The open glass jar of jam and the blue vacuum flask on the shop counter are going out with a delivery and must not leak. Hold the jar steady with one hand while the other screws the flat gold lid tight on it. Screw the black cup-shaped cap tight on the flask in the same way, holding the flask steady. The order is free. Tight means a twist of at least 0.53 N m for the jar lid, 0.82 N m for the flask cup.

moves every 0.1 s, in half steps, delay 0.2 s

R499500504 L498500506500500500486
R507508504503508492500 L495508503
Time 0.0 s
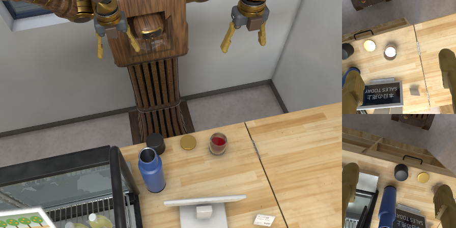C557 R454656410499600500598501521100e380602434 L548648405500600500598500520100e567598483

R520526503508520484500 L488524498
R535550501514536471500 L476548490500502500500
R552572501520552458500 L466570482500504500500
R564588498526562448500 L457588477500504500500
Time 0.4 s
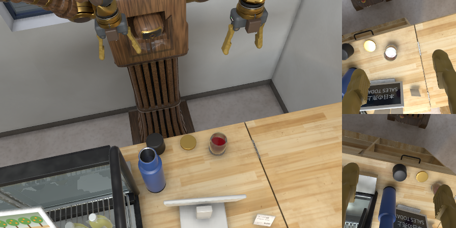C557 R457659410507600503599493512100e379604433 L547652404500600500598500520086e567598482

R570596498529570440500 L452602473500504500500e479534413
R573600497529574438500 L448610472500506500500e476540408
R575600498530574436500 L444614471e474544403
R575600496530576436500 L444616471497506501500
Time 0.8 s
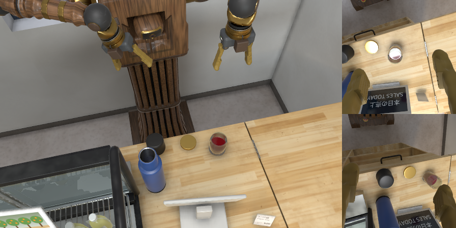C557 R467674409537592509590466474100e373612428 L540667399500600501598499518086e565600474

R575600496530576436500e527530463 L444616471497506501500
R573594501529570440500 L448610474
R566582510527560446500 L453598476497504501500
R556572504523556451500e652464475 L458588480497504501500
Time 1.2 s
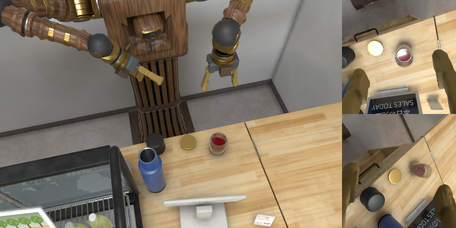C557 R479690407568573501556448436100e375615425 L531686394500600501599499515086e561605463

R554572497523558451500 L459590478497504501500
R556584489522566446500 L454600474500504500500
R560594484525572443500 L447608470500506500500e453584406
R561600482526576441500 L445614469e451594408
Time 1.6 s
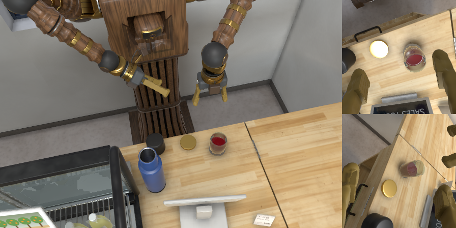C557 R489702407583553485518449416100e401609422 L524701390500600500599500512086e555610454

R563602487527578439500e577732401 L444614471497506501500e449600411
R562604491527578439500e563758426 L444616473497506501500e446606416
R560604491527578439500 L446610473e445608425
R556602491529574440500 L449602475498504499500e446608434
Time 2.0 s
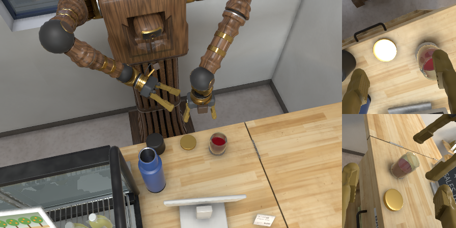C557 R500718404585530457467465412100e417640406 L516719384500600501600500509086e548621442

R550590496524566447500e547718518 L458584480498504499500
R540574499521554456500e528680530 L467566485
R525550500514538471500e511628529 L477544492
R512528502508522484500
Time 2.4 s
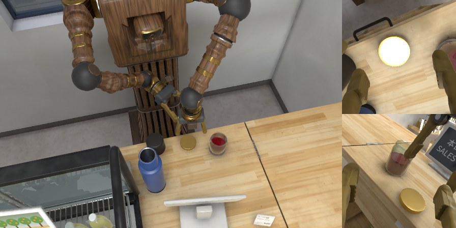C557 R508733402570514430431492428100e425676407 L509734380500600501600500507086e540632435

hold
hold
hold
hold
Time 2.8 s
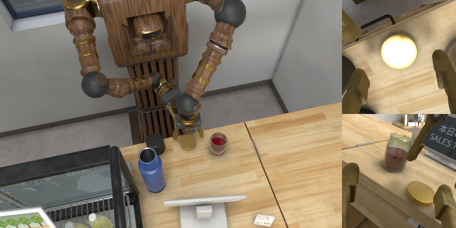C557 R510736401564512424424500435100e426685409 L507737379500600500600500507086e539634433

hold
hold
R500498506 L498496506
hold
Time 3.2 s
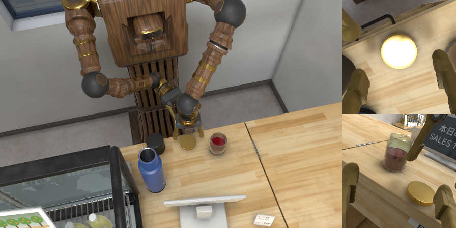C557 R510736401564512424424500435100e426685409 L507737379500600500600500507086e539634433

L498496506
hold
hold
L501518504
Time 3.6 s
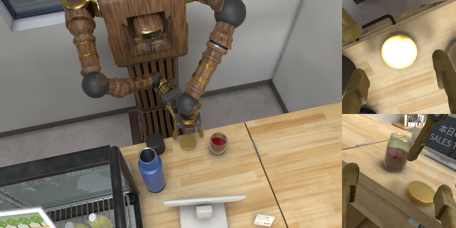C557 R510736402564512424424500435100e426685409 L507737379500600500600500507086e539634434

L501540504
L501566504
L501578503
L501574503498502499500
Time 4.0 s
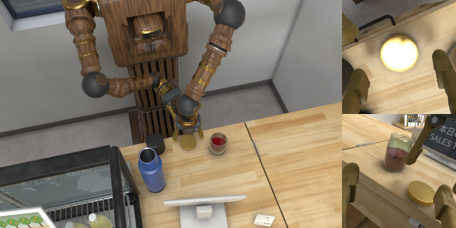C557 R510736402564512424424500435100e426685409 L507742379500600500600500507086e538638432

L501558504
L501536504
hold
R499498504 L499500502
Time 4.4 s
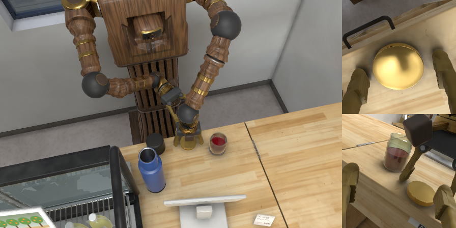C557 R510736402564512424424500435100e426685409 L508752379500600500600500506086e537644430

hold
R497498501
L499498504500500500500
hold
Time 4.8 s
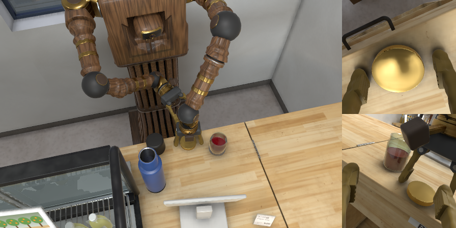C557 R510736402564512424424500435100e426685409 L508752379500600500600500506086e536644430

hold
hold
L499500504
L499502504
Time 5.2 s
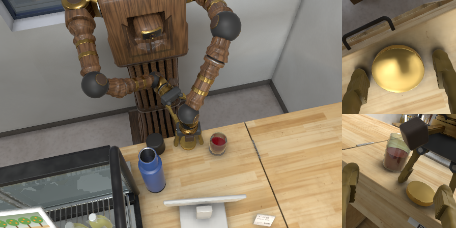C557 R510736402564512424424500435100e426685409 L508752379500600500600500506086e536644430

hold
L501504504
R497498501 L501498504
hold
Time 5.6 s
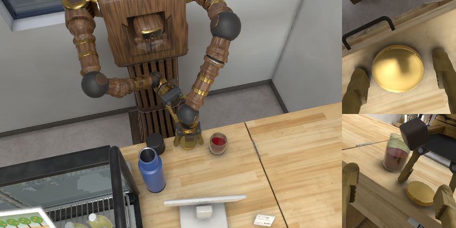C557 R509736402564512424424500435100e426685409 L508752379500600500600500506086e536644430

hold
hold
R501498504
L498498506
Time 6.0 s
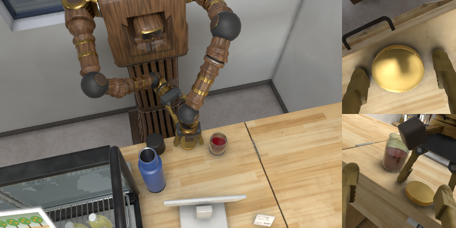C557 R509736401564512424424500435100e426685409 L508752379500600500600500506086e537644430

hold
hold
hold
L499500504500500500460
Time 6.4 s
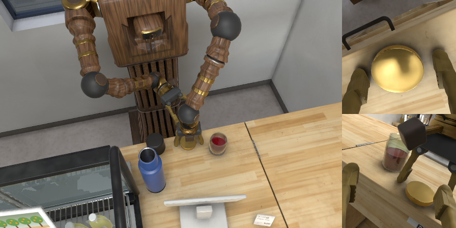C557 R509736401564512424424500435100e426685409 L508752379500600500600500506086e536644430

L499500504500500500460
L499500504500500500460
L499502504500500500460
L499502504500500500490
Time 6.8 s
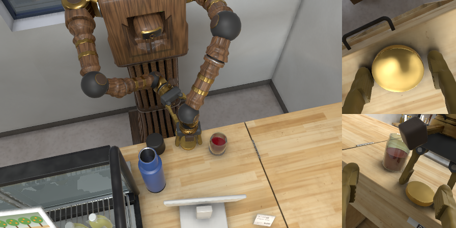C557 R509736402564512424424500435100e426685409 L508752379500600500600500506065e537644430

L499502504500500500490
L501496504498500499490
L501480504
L503458503
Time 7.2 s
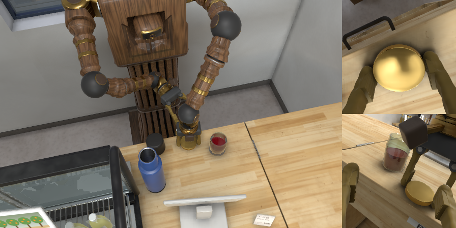C557 R509736401564512424424500435100e426685409 L508752379500600500600500506064e537644430

L506428502
R504500499 L513404500
R515502488e487510500 L526386498
R530504474e489516503 L551388492
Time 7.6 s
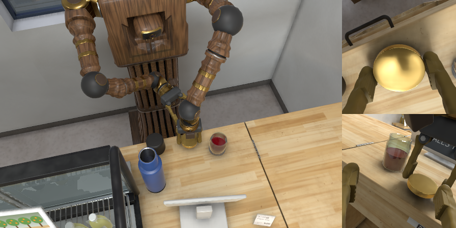C557 R509736401564512424424500435100e426685409 L509743379500600499600500506064e538637432

R544506458e498516506 L584408484
R553508448e515508507 L604440478
R559510444e525504508 L611472476
R555508449e516516510 L602494479
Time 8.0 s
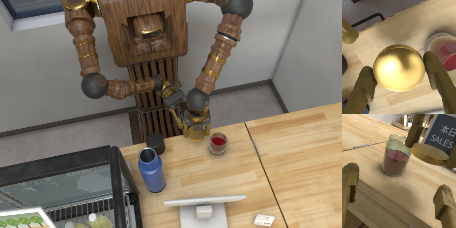C557 R515737395564512424424500435100e426687410 L519728376500600499600500506064e546629437

R544506456e509522511 L583502486501498498500
R531504470 L558502492
L532500498
R508500496
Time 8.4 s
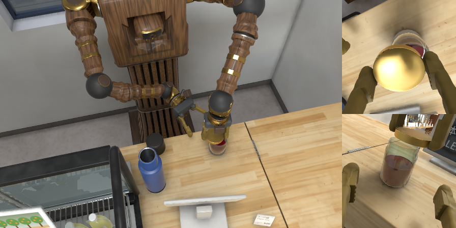C557 R523739387564512424424499435100e428690411 L534727373500600500600500507064e554632439

R502498501
hold
hold
R510500489
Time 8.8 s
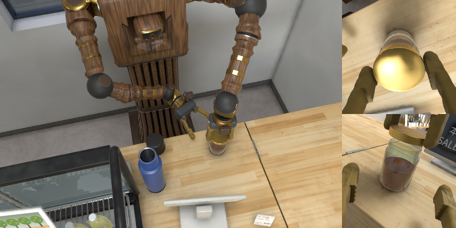C557 R524739386564512424424500435100e429690412 L536728372500600500600500507064e554633439

R523502474501500498500
R540504456
R550506445e533518520
R554506440e535528527
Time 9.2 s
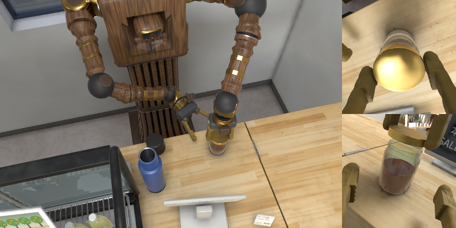C557 R527740382564512424424500435100e431690413 L536728372500600500600500507064e554633439

R551508441e533538532
R542506451e532534532
R529504463e529528527
R515502480500498500500
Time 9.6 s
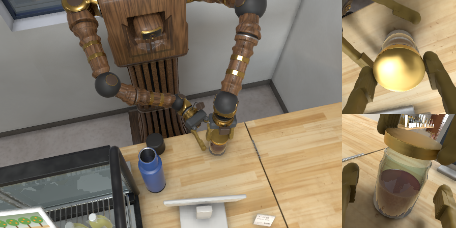C557 R536741373564512424424501435100e435695416 L536728372500600500600500507064e554633439

hold
R500498500
R499496504500500500460
R499496504500500500460
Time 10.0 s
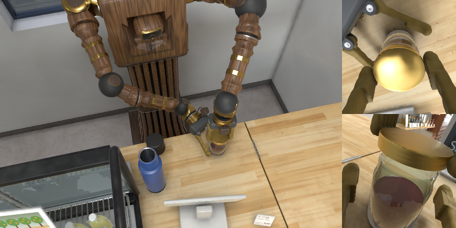C557 R538742370565512425424501435100e437696418 L536728372500600500600500507064e554633439

R499496504500500500460
R499496504500500500460
R499496504500500500460
R498496506500500500490
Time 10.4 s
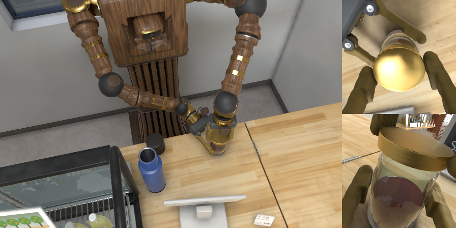C557 R538741369565512425424501435065e437696418 L536728372500600500600500507064e554633439

R498496506498500499490
R498496506498500499490
hold
hold
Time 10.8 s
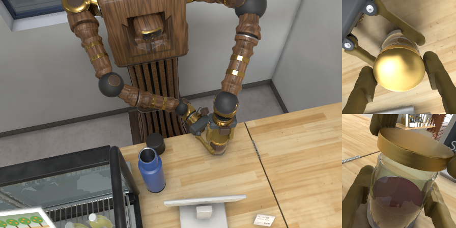C557 R538741369565512425424501435064e437696418 L536728372500600500600500507064e554633439

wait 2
L501504504
L501510504
L501518504
L501522504
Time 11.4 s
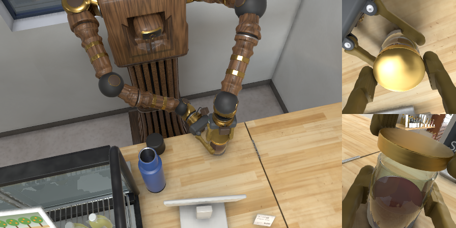C557 R538741369565512425424501435064e437696418 L536728372500600500600500507064e554633439

L501522504
L501518504
hold
hold
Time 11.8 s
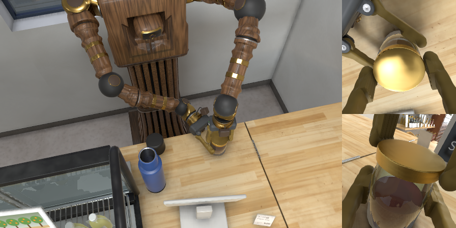C557 R538741369565512425424501435064e437696418 L536732372500600500600500507064e554635438

hold
L499502504498520499500
L499502504498542499500
L499502504499570497500e501552484
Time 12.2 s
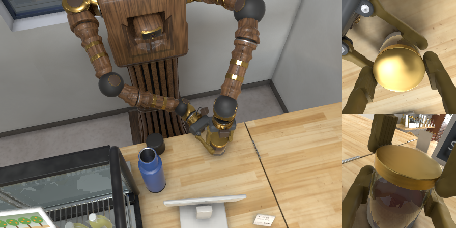C557 R538741369565512425424501435064e437696418 L536732372500600500600500507064e554636438

L499502504499590497500
L499502504498602499500
L499502504500606500500
L498502506500608500500
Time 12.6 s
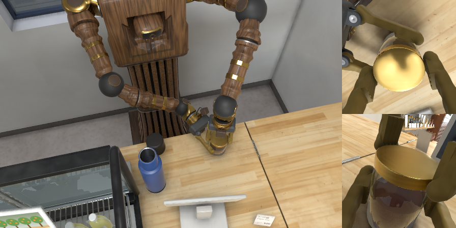C557 R538741369564511424424501435064e437696418 L536732372500600500595500470064e557638438

L496502505499608497500
L496502505498604499500e497552484
L496502505498598499500
L498502506500582500500
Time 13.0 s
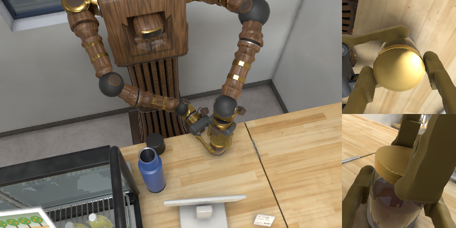C557 R538741369564511424424501435064e437696418 L536733372500600500563500423064e559640439

L498502506500568500500
L498502506500554500500
L497502508498542499500
L497502508498530499500
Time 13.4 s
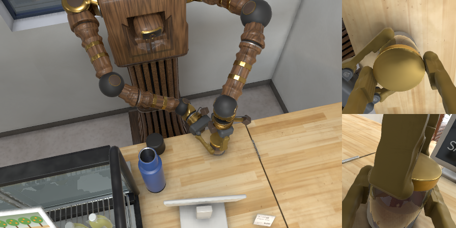C557 R538741369564511424423501436064e437696418 L536733372500600500525500403064e561642439

L497502508498522499500
hold
L498502506500512500500
L498502506500512500500
